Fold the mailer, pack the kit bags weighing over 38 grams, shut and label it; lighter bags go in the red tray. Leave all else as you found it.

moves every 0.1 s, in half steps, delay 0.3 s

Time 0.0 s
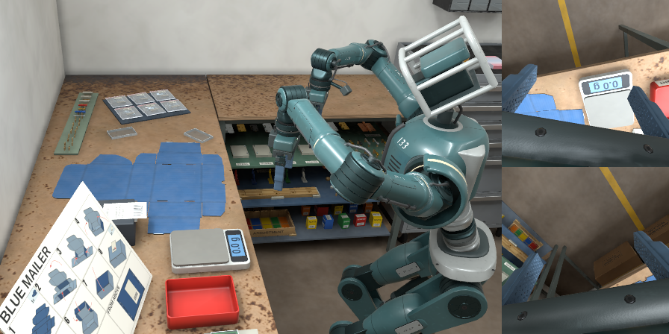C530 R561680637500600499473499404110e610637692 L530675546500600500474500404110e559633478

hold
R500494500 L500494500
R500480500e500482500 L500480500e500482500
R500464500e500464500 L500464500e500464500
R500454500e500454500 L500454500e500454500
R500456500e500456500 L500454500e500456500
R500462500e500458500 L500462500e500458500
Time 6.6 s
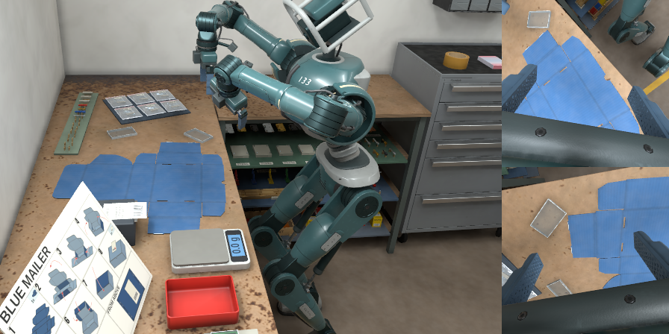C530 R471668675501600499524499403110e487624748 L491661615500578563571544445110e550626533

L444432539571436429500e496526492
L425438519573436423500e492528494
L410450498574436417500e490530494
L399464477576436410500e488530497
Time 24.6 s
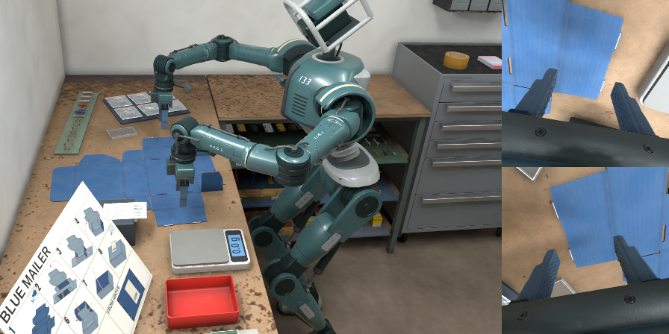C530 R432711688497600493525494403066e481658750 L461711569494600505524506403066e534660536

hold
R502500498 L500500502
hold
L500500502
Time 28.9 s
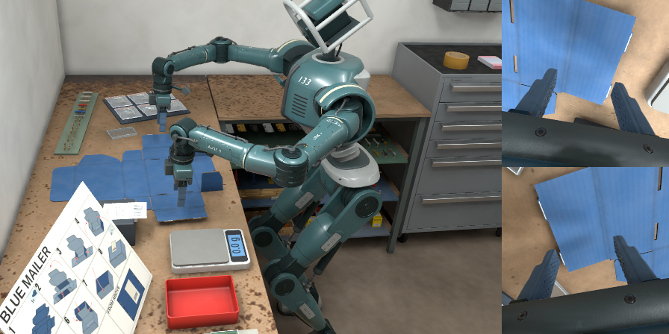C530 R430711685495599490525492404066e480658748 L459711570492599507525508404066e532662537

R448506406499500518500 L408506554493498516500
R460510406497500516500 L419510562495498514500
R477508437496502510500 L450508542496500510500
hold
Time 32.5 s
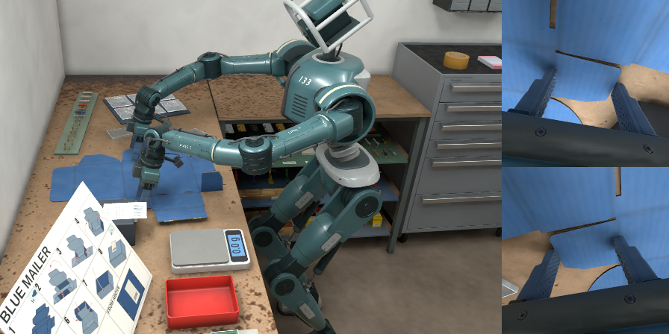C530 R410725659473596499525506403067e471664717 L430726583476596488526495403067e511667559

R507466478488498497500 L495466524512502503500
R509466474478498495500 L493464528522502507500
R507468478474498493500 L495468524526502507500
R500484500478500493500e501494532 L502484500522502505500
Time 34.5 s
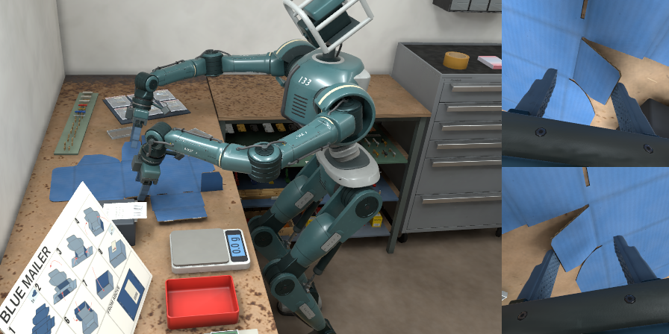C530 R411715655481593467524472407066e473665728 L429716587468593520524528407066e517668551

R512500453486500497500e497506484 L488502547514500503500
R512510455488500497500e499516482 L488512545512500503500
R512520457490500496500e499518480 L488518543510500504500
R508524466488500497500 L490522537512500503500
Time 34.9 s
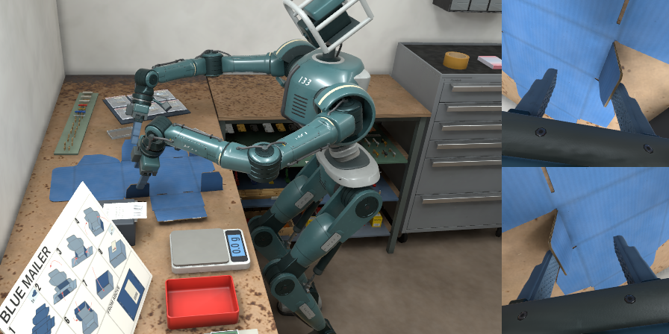C530 R413710647485588456523460411066e473665726 L427710595465588531523541412066e517668552

R509528472488500497500 L493528528512500503500
R505528480488500499500 L495528520512500503500
R505530484490500498500 L497530516510500502500
R502526490494500498500 L496526510
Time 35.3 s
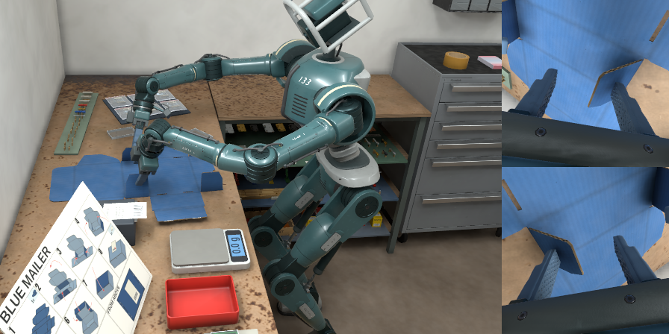C530 R415712639487585449522453415066e473669723 L425713603463585538522547415066e515672556

R502520494 L498520506502500500500
R500512498 L498512502
R500506500502500500500 L500504500498500500500
R498482508510500502500 L502482492490500498500
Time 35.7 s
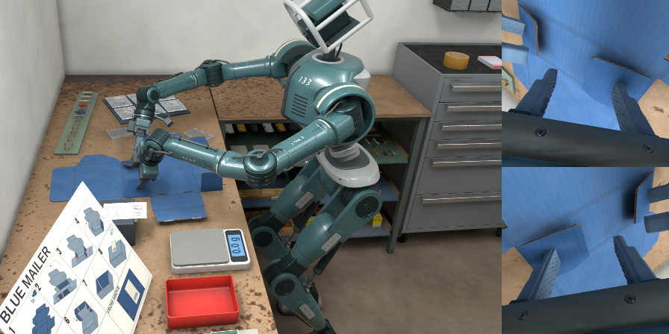C530 R417718635488581443521446419066e473673722 L424719607462581544521555419066e515677557

R495456518520500505500 L505456480482500495500e488456495
R495434530530498509500 L507440468472500491500e480438501
R502430540540498508500 L504448462463502486500e475438517
R518436547548498502500 L498482458461504476500e462448546
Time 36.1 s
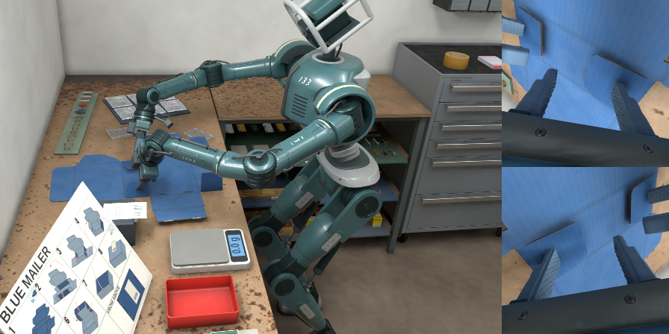C530 R417719635488583445521448417066e473672721 L424719607462582542522552417066e515676557

R532448547546498496500 L490514456463504470500
R523470531530498497500 L488524462471502471500
R509490512 L491522468477502477500
L491520472479504479500
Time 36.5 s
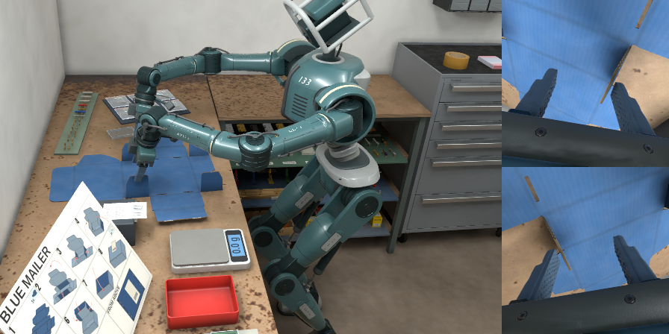C530 R417706642484592466524470408066e471659720 L424709601469592524524532408066e510664561

L495516478483502485500
R500500500 L498506490492500492500
hold
hold
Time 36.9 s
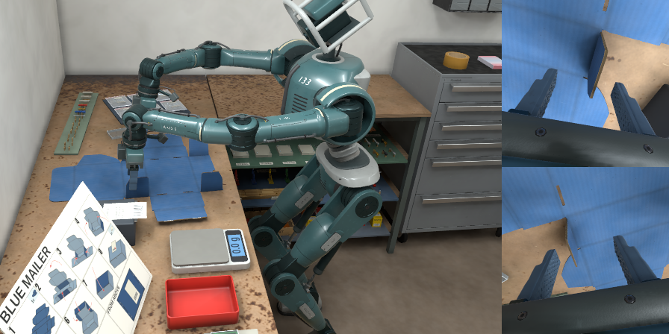C530 R421701647486597483525486404066e471654718 L422715592492600503525505403066e501660580

L500500500
hold
hold
R504500504500516498524 L498506500500500500460
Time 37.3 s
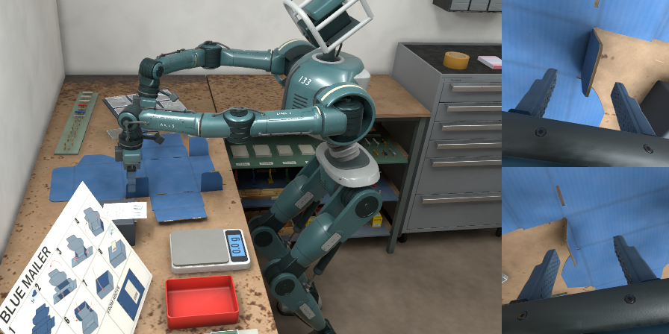C530 R421701647486597482525486404066e471654718 L422715591495600499526500403066e500659586

R510500506500530494500 L498510500500500500460
R512498507502536494500 L500510502500500500460
R510498508502538494500e502488504 L500508500500500500460
R510498508502538494500 L500504500500500500460
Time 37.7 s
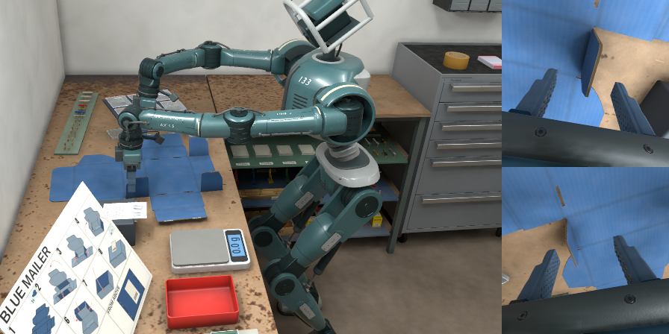C530 R421701647486597482524486404066e471654718 L422715591495600499525500403065e500659586

R512498509500538494500 L500500502500500500466
R512498507500538494500 L500498500
R510498510502538494500
R512498507502536494500
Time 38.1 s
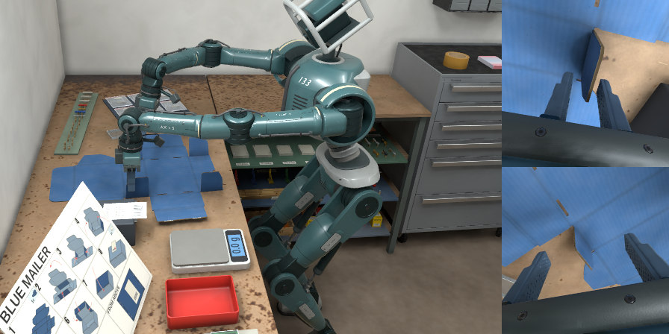C530 R424700649487598488493487401090e471653719 L422718591495600499525500403025e500660587

R512498507500536494500
R512500509500538494500 L500498500496500506500
R512500507502538494500 L504494500495500514500
R512498507502536494500 L510492502493500522500
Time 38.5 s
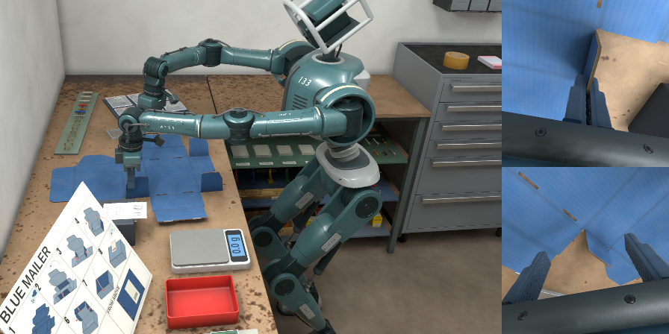C530 R426700651488599492465488407090e471653719 L422717591495600499526500403002e500660587

R510498506502536494500 L512490503491500526500e534494412
R510498508502536494500 L516488505489500531500e534496422
R512498507500536494500 L516488505488500535500e537498430
R514498507500536494500 L518490507488502539500e535498438
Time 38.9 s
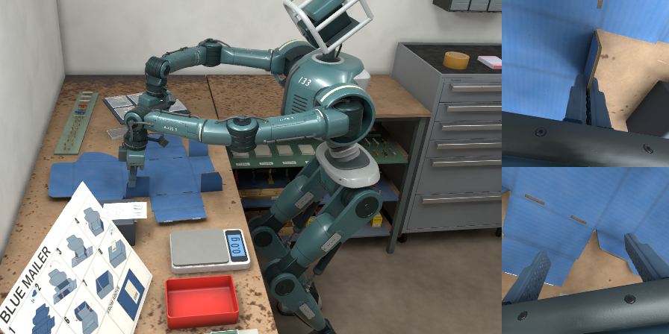C530 R429700652491599495440491420090e471653720 L423716591485599495526499403002e503661574

R512500509502538494500 L518490507488502539500
R510498510502538494500 L520494507488500537500
R512498507502536494500 L520494507488500537500
R512498507502536494500e500496502 L520498509488500537500
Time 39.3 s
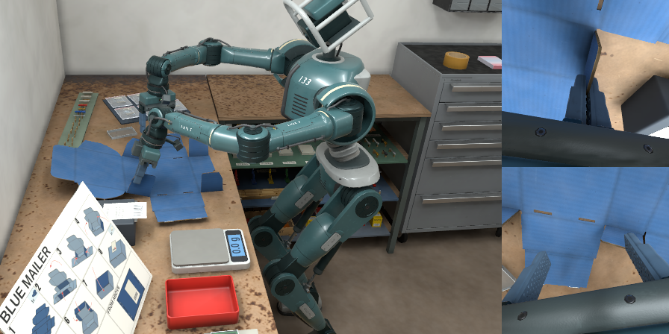C530 R431699654494600497423494437090e471652720 L426713592465593488527498404002e511660559

R512500505500536496500e500496506 L520498509488498537500
R506500504500524498500e500498504 L520502507488498537500
R502500502 L520504507488498537500
L520506507488498535500
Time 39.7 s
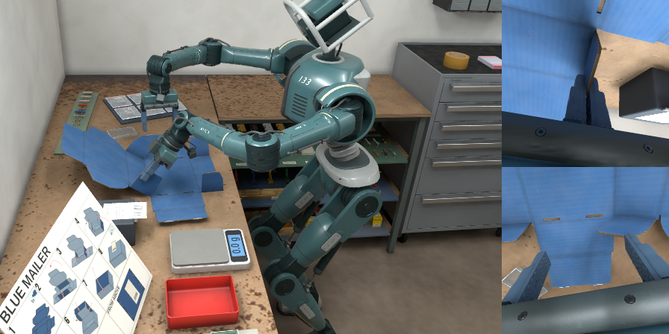C530 R435699656499600500407499464090e471652721 L431711593439576479528497404002e516661551

R500502500 L518506507488498535500
R500514500 L516508507489498531500
R500524500 L514510505491498526500e502522502
R500520500 L508508504495500514500
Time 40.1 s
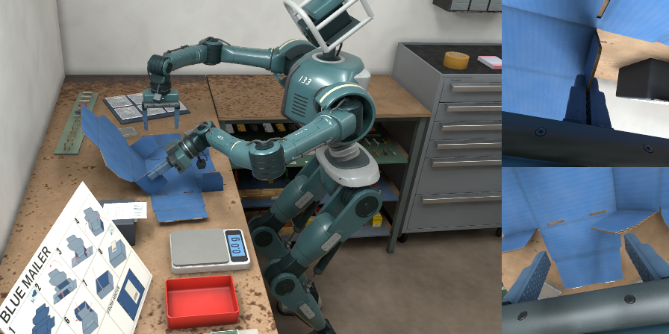C530 R435699656500600500403500474090e471652721 L435710595421554472531496405002e519666549

L502508502498500504500
hold
hold
R502514496 L498506500
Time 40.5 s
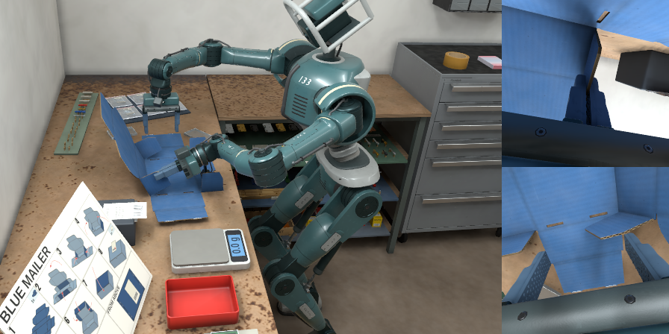C530 R436702656500600500403500474090e471654722 L439710596412536468533497406002e520670549

R504528494500500498500
R504532496502500494500
R502526500502500492500
R502520500
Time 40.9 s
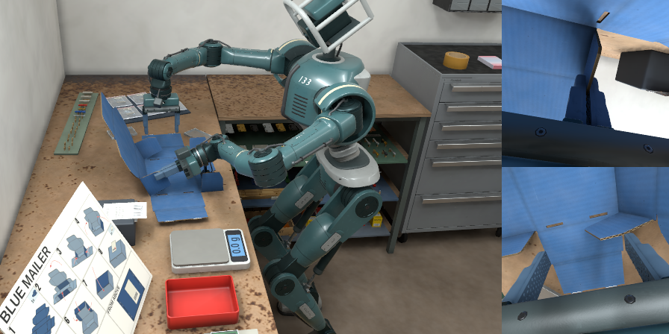C530 R436703656500600500403500474090e471654722 L439710596412535468533497406002e520670549

R502520502502500494500
hold
hold
L496506500500500498524
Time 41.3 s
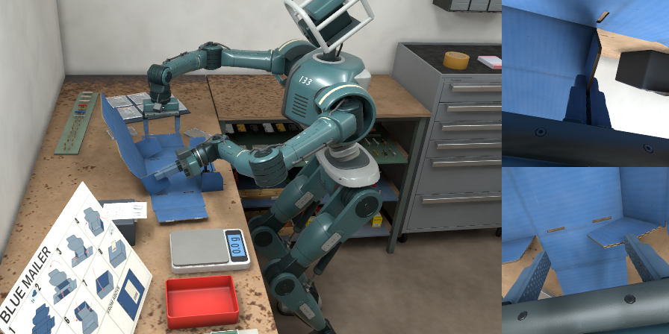C530 R436706655502600500403502474090e471656721 L439710596412535468533497406002e520671549

hold
R502522502
R506522504 L504498500500500496500
R512522505 L536482504503506476500
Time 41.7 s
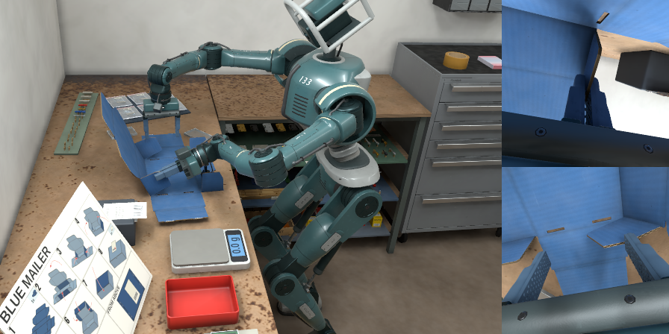C530 R436706655502600500403502474090e471656721 L439711596412535468533497406004e520671549

R516524507 L572466509506510456500
R520524507e500504506 L597468518510510453500e525446467
R522524507 L603482525512506459500
R520522507505500486500 L605494525514502465500
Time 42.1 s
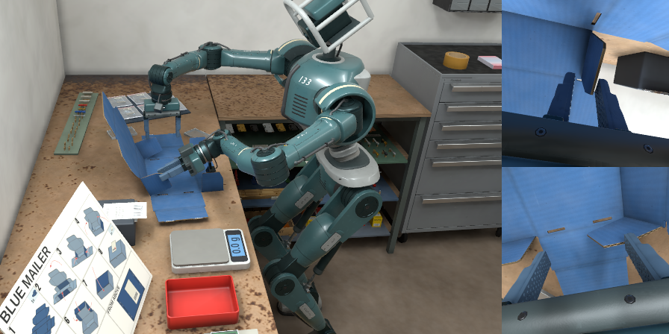C530 R437706656501600500403501474090e471656721 L444708597416546471530495405026e521669547

R520516509507500478500 L607502527515500469500
R514510507509500470500 L601516525515498471500e510498492
R510506506510500465500 L589532524513498471500
R506506504509500474500 L565550517509498478500
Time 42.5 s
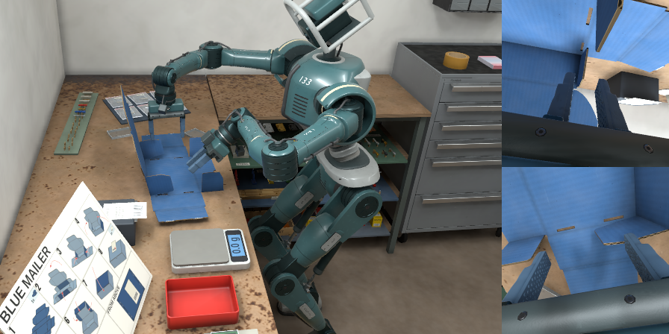C530 R441707656505600501403505474089e471656723 L467705602431570480525497403026e526661541

L539562510505498486500
L518544505
hold
hold
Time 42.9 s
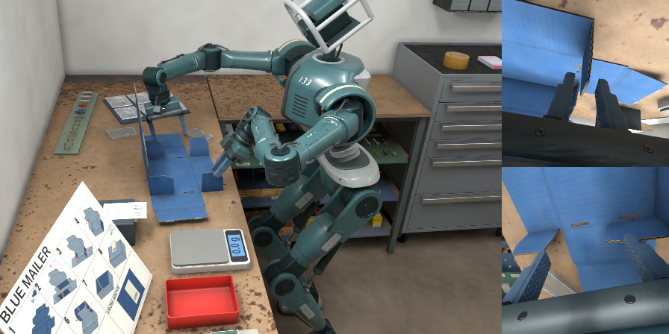C530 R443706657522597506406522475089e471656717 L484712606444582486525500403026e528663540

hold
hold
hold
L496502498
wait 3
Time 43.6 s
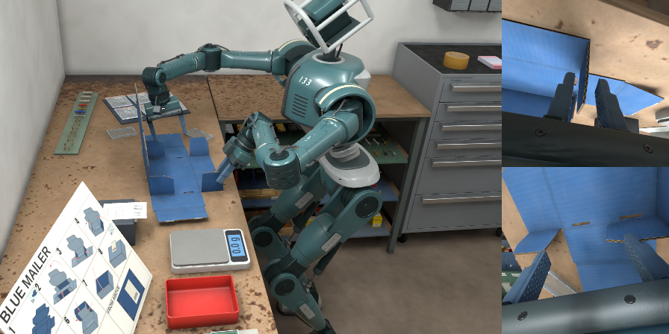C530 R443706657522597506406523475089e471657717 L485716607446583486526500403026e528667540

L498510504500500498474
L496518506
hold
L498504502
hold
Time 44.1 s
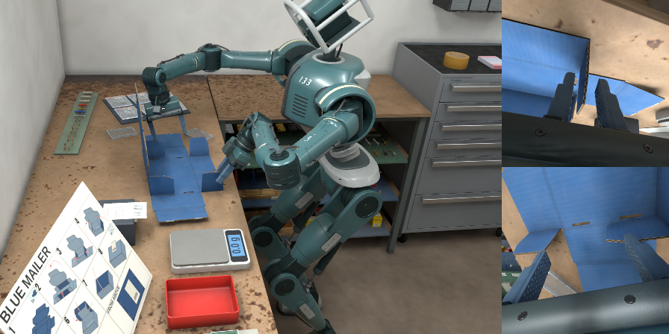C530 R443706657522597506406523475089e471657717 L485717607446583486526500403023e528667541

L500502500500500498500
L498500498504500494500
L496496496508500490500
L494494494513500481500
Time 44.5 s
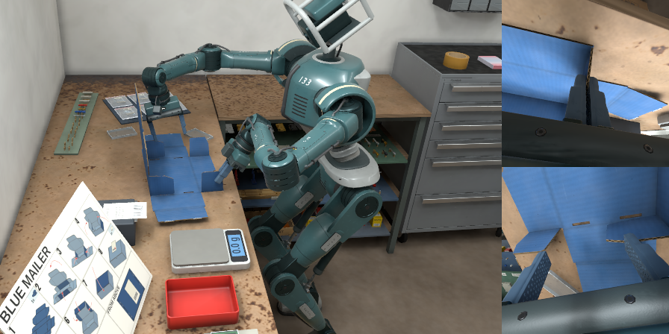C530 R443706657522597506406523475089e471657717 L485718607446583486526500403002e527668541

L492492492517498475500
L490490492521498469500
L488490493523496467500e512482489
L486490493523496467500
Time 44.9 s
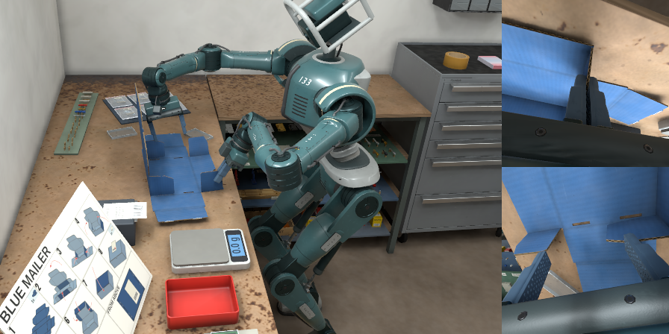C530 R443706657522597506406523475089e471657717 L484717607452587491526504403002e530667539

L486492491523494467500
L484492491523494467500
L484494493523492467500
L484496493523490467500
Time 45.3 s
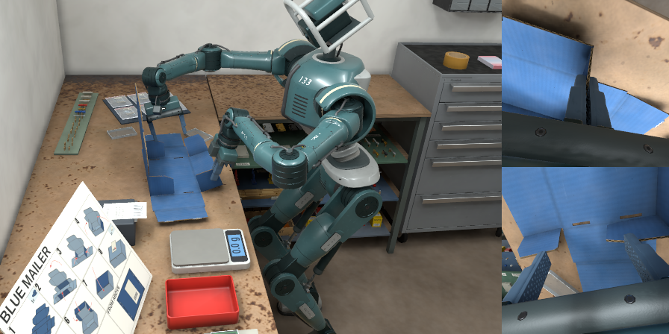C530 R443706657522597506406523475089e471656717 L481715605473596505530513405002e532663537

L484498493521490467500
L484498491521490467500
L484500493518490465500
L484502493518488465500
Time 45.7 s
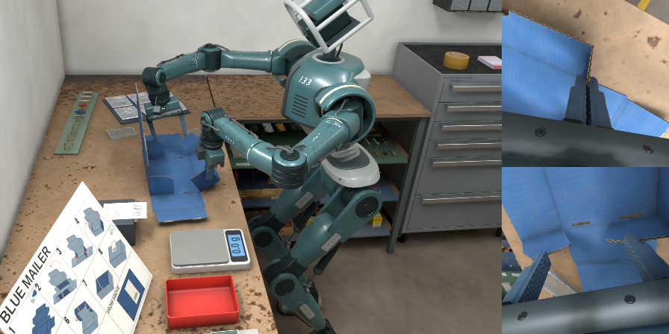C530 R443706657522597506406523475089e471656717 L478713603496598520539520410002e532664537

L484502493518488465500
L484504491517488467500
L484506491515488467500
L484506493513488467500
